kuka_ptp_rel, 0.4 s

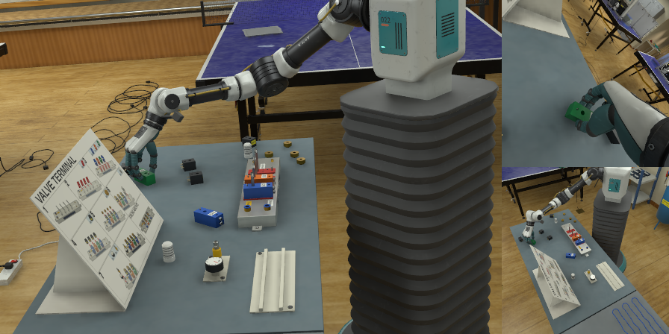R joints 21 47 63 55 -54 -19, 483 -601 30, 1 0 -100, 100 -8 1, 26, tips 15 24 125, 24 65 126, 7 66 126, -10 41 66, -21 39 60. Torso joints 372. Base. Camera 1520 1132 795, -60 -72 -36, -74 66 -9

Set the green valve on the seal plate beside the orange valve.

PTP_REL {A1 -0.11, A2 0.38, A3 0.64, A4 0.07, A5 -0.39, A6 0.50}
GRIP(9.2)
SET_thumb({thumb_x 2.9, thumb_y 22.4, thumb_z -10.7})
SET_index({index_x -2.0, index_y -12.9, index_z -4.0})
SET_middle({middle_x -0.7, middle_y -11.5, middle_z -4.7})
SET_ring({ring_x 0.1, ring_y 0.1, ring_z -4.2})
SET_little({little_x 0.4, little_y 0.5, little_z -3.5})
